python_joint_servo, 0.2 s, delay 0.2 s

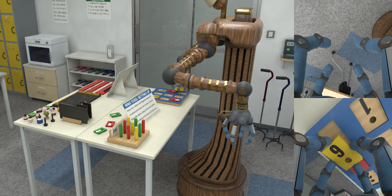R joints 75 86 -126 129 62 -66 54, 440 -354 838, 1 0 -100, 99 12 1, 77, tips 0 -47 179, 34 0 178, 0 49 178, -37 0 178. L joints 71 80 92 105 -79 -91 -10, -226 738 996, 0 0 -100, 97 -23 0, 80, tips 0 49 179, 49 0 179, 0 -50 179, -50 0 179. Torso joints 386. Base. Camera -314 2165 1755, 37 -85 -37, -92 -40 1
right.servo_j([1.310, 1.494, -2.196, 2.251, 1.077, -1.150, 0.949])
right.gripper.move(0.077)
right.move_thumb(0.000, -0.047, 0.179)
right.move_index(0.034, 0.000, 0.178)
right.move_middle(0.000, 0.049, 0.178)
right.move_ring(-0.037, 0.000, 0.178)
left.servo_j([1.241, 1.389, 1.609, 1.837, -1.382, -1.580, -0.167])
left.gripper.move(0.080)
left.move_thumb(0.000, 0.049, 0.179)
left.move_index(0.049, 0.000, 0.179)
left.move_middle(0.000, -0.050, 0.179)
left.move_ring(-0.050, 0.000, 0.179)
torso.move(0.386)
base.move(0.000, 0.000, 0.000)

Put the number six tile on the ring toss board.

right.servo_j([1.370, 1.473, -2.227, 2.292, 1.032, -1.169, 1.069])
right.gripper.move(0.062)
right.move_thumb(0.000, -0.040, 0.176)
right.move_index(0.022, 0.000, 0.173)
right.move_middle(0.000, 0.038, 0.175)
right.move_ring(-0.027, 0.000, 0.174)
left.servo_j([1.238, 1.388, 1.609, 1.839, -1.382, -1.579, -0.166])
left.move_thumb(0.000, 0.049, 0.180)
left.move_middle(0.000, -0.049, 0.179)
left.move_ring(-0.049, 0.000, 0.179)
